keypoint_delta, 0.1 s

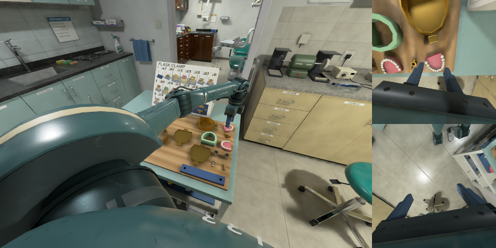R 428 189 -47, 0 100 0, -64 0 77, 110. L 234 449 541, 0 100 -1, 58 0 81, 50. Base. Head 50 40. Camera 515, 0 65 76, 100 0 0

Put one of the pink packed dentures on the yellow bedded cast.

L499502501511500517489500483
